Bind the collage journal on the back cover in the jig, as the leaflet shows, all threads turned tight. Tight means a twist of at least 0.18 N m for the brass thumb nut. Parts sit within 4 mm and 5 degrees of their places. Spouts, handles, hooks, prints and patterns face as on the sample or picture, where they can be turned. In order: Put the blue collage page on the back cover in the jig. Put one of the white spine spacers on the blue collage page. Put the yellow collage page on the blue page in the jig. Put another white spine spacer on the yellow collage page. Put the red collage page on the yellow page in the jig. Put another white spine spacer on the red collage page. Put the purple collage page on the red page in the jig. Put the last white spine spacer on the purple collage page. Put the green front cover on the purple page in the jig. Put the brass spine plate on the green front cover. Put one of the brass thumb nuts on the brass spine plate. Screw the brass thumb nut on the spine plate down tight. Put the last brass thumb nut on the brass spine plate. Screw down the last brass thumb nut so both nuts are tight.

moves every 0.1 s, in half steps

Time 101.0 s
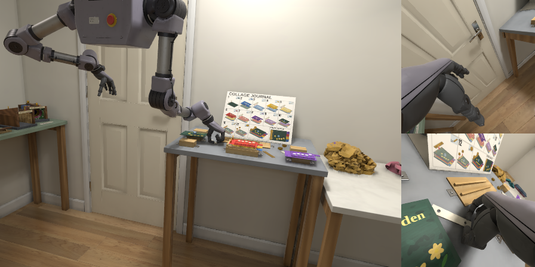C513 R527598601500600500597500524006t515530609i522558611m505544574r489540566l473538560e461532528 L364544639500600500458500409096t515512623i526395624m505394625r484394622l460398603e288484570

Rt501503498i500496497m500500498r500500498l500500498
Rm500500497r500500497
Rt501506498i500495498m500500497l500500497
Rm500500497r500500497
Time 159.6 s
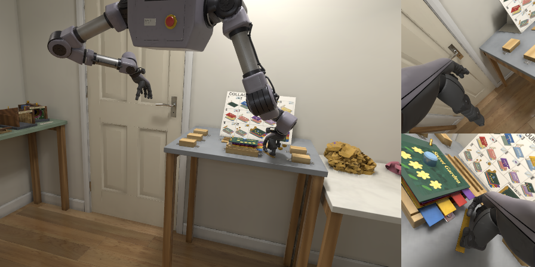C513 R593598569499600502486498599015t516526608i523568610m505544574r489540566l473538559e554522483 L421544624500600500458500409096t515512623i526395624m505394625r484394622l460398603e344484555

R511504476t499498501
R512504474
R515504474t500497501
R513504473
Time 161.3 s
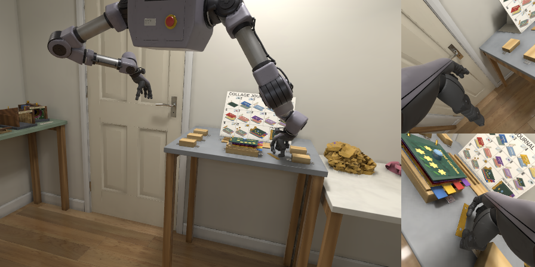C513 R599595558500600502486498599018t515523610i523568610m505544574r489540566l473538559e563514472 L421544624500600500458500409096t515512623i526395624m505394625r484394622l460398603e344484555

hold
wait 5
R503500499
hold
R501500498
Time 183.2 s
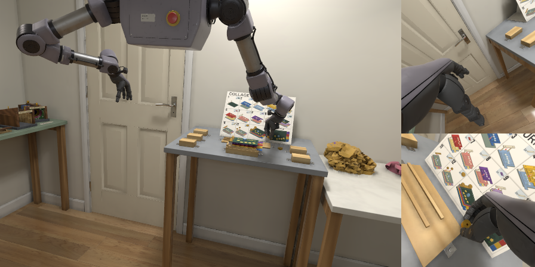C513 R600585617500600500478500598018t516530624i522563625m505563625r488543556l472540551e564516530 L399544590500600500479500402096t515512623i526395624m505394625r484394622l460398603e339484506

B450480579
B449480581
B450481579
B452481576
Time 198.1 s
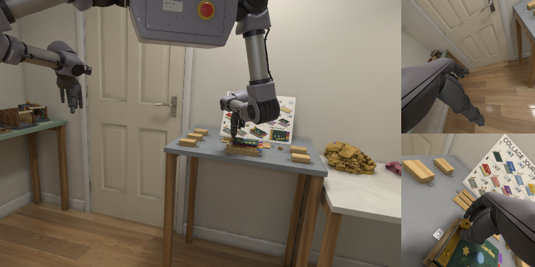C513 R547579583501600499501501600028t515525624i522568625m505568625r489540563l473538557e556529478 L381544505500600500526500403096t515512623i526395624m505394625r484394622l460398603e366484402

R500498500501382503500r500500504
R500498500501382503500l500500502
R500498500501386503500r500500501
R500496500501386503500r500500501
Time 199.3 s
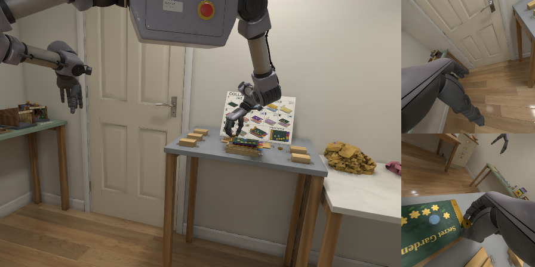C513 R547578583499600500408500460021t515529625i522565625m505564626r489540566l473538559e566517516 L381544505500600500526500403096t515512623i526395624m505394625r484394622l460398603e366484402

R500500500498496499500t500499500i500498500m500500499
Rt500507498i500498499m500497498r500500499l500500499
Rt501513496i500495498m500494497r500500497l500500497
R500500500500508500500t501518494i499493498m500491497
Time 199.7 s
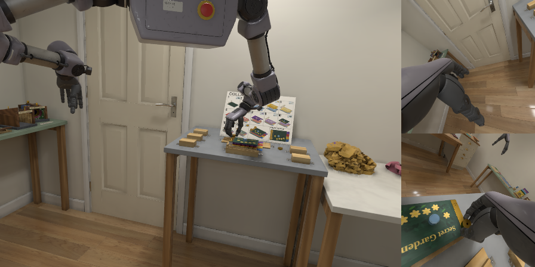C513 R547578583500600500408500460019t515530624i522564625m505563625r489540564l473538558e566517517 L381544505500600500526500403096t515512623i526395624m505394625r484394622l460398603e366484402

R500500500500524500500i499492498r500500497
R500500500500546500500r500500497l500500498
R500498500500566500500l500500498
R500500500501588498500t503516495r500500497l500500498
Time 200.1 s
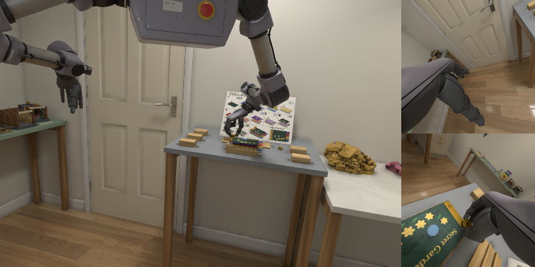C513 R547578583500600499400500496018t514531624i522564625m505563625r489540561l473538555e572517510 L381544505500600500526500403096t515512623i526395624m505394625r484394622l460398603e366484402

R500500500501604498500r500500497l500500498
R500500500502610501500
R500500500502614501500r500501497l500501498
R500500500503614499500
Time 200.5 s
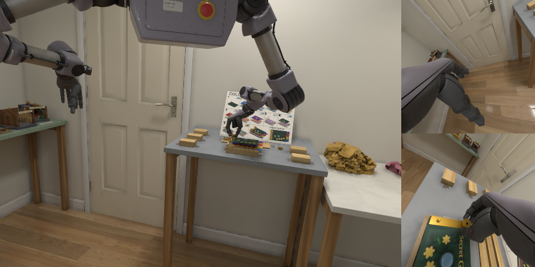C513 R547578582500600499427501568018t516531624i522565625m505563625r488541557l473538553e579518491 L381544505500600500526500403096t515512623i526395624m505394625r484394622l460398603e366484402

R499500502503614499500
R499500502503614499500r500501499l500501499
R499498502501614498500
R501498503502616497500
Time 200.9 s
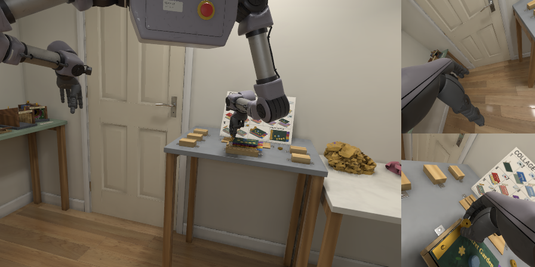C513 R547578583499600499499501600018t516531624i522564625m505562625r488542556l472539552e563527479 L380544505500600500526500403096t515512623i526395624m505394625r484394622l460398603e366484402

R501500503501616496500t501516495r500501499l500501499
R501500503499614497500
R501498503499614497500
R502498501499616497500
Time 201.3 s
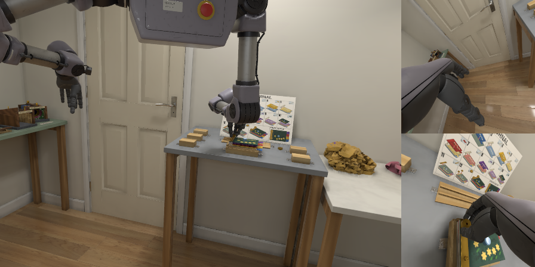C513 R547578583499600500572501569018t515531624i522564625m505562625r488543555l472540551e540532483 L380544505500600500526500403096t515512623i526395624m505394625r484394622l460398603e366484402

R503498502499614497500
R503498502499610497500
R503498502497602498500
R502498501497582498500t501509498i500497499m500497499
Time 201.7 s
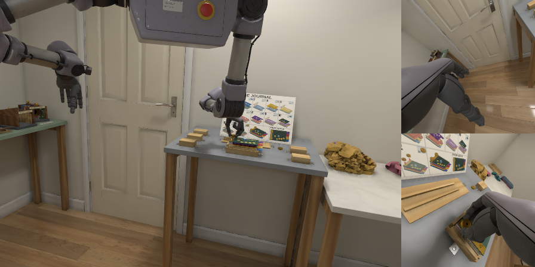C513 R547578583499600501600501501018t515530624i522563625m505562625r488543555l472540551e529530499 L380544505500600500526500403096t515512623i526395624m505394625r484394622l460398603e366484402

R503498499498560499500t501500500i500501500m500499500
R503498499498528499500t501500500m500501500
R503500499498492499500t501500500i500501500
R500500500498460499500t501500499i500501500m500501499
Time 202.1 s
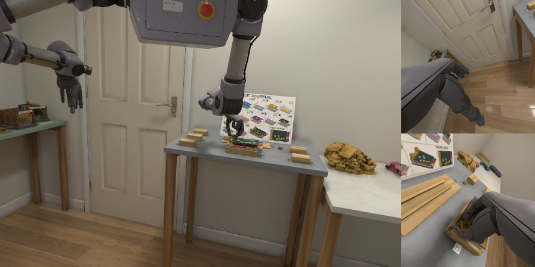C513 R547578583500600500600500490022t515527625i522564625m505563625r488543555l472540551e528529505 L381544505500600500526500403096t515512623i526395624m505394625r484394622l460398603e366484402

R500502500498434499500i500502500m500502500
R500502500500412500500t500498499i500503500m500504500
R499500497500396500500i500502500
R499500497500388500500t499498500m500502500
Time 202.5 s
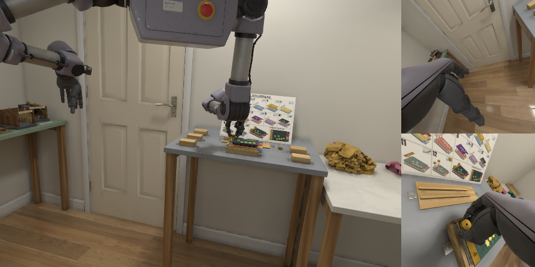C513 R547578583500600499586500552026t515525624i522567625m505566625r488543555l472540551e533532491 L381544505500600500526500403096t515512623i526395624m505394625r484394622l460398603e366484402

R500500500500386500500
R500500500502384501500i500501500m500501500r500498504l500499503
R501498498501384503500r500499505l500499504
R501498498501386503500m500501500r500500507l500499504
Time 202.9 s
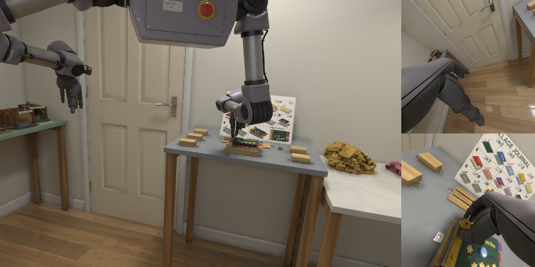C513 R547578583501600499522501598028t515525624i522568625m505567625r488541559l473539554e550531479 L381544505500600500526500403096t515512623i526395624m505394625r484394622l460398603e366484402

R500498500501386503500m500501500r500499506l500499505
R498500499501384503500r500499505
R500500500501386503500r500498503l500499504
R500498500499386502500r500499502
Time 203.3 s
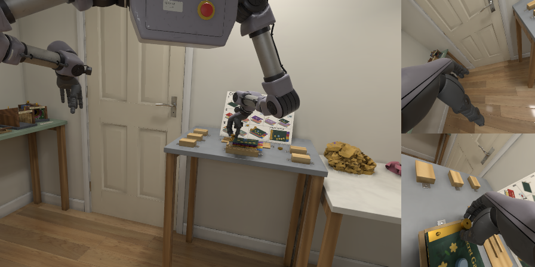C513 R547579583501600500443501582029t515525624i522568625m505568625r489540565l473538559e573523483 L381544505500600500526500403096t515512623i526395624m505394625r484394622l460398603e366484402

R502498501499386502500
R500498500498388503500
R500496500498386503500
R500496500498390503500
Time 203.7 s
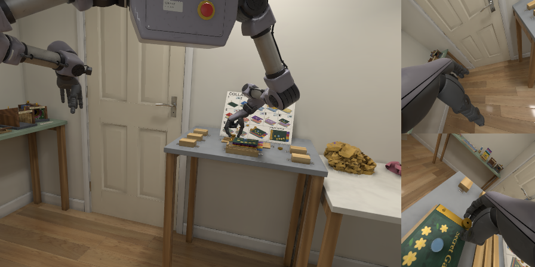C513 R547579583501600501401501516029t515525624i522568625m505568625r489540566l473538560e578517500 L381544505500600500526500403096t515512623i526395624m505394625r484394622l460398603e366484402

R497498501498402503500
R497498501499418502500t500502500i500498500m500497500
R497498501499440502500t500504500i500496500m500495500
R498498499497462501500
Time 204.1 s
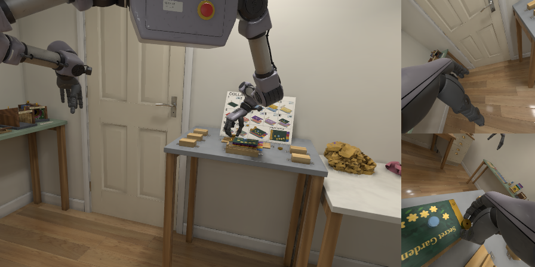C513 R547579583500600501407500464023t515527624i522566625m505565625r489540566l473538560e568517515 L381544505500600500526500403096t515512623i526395624m505394625r484394622l460398603e366484402

Rt500503500i500496500m500495500
R500500500498496499500t500503500i500496500m500499500
Rt500498500i500496500m500501500
Rt500502500i500499500m500498499
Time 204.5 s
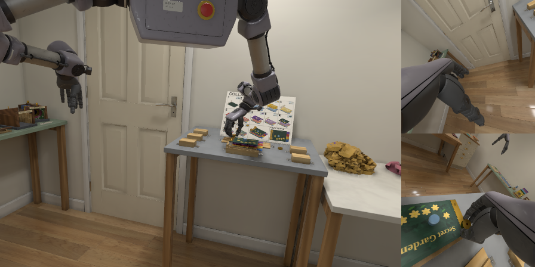C513 R547578583500600500408500460022t515527624i522563626m505564625r489540566l473538560e566517517 L381544505500600500526500403096t515512623i526395624m505394625r484394622l460398603e366484402

R500500500500508500500t501508498i500497499m500494498r500501498l500500498
R500500500500524500500t501510498i500496498r500500497
R503500499500546500500t501508499l500500497
R502500501500568500500t501508498r500500497
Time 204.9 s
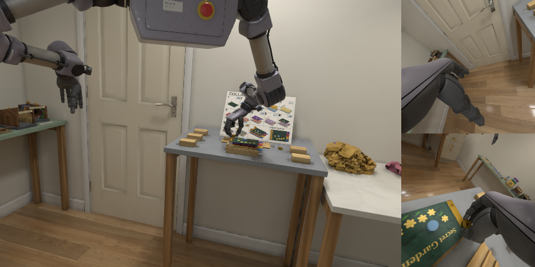C513 R547578583500600500402500482019t515530624i522563625m505563625r489540563l473538557e569517513 L381544505500600500526500403096t515512623i526395624m505394625r484394622l460398603e366484402

R502500501500588500500t501510498i500495499m500494498r500500497l500500498
R500500500500604500500t501511496i500494498m500493497l500500498
R500500500502614501500t501512496i499493498m500492497r500500497l500500498
R500500500503614499500t501514496i499492498m500491497l500500498
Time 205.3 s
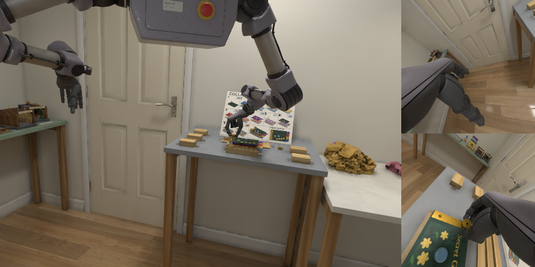C513 R547579582500600499416501554018t515530624i522563625m505563625r489540560l473538555e579517496 L381544505500600500526500403096t515512623i526395624m505394625r484394622l460398603e366484402

R502500501503612499500r500501497l500501498
R501500503503612499500m500491496l500501498
R501500503503616499500r500501498l500501498
R502500501501616498500
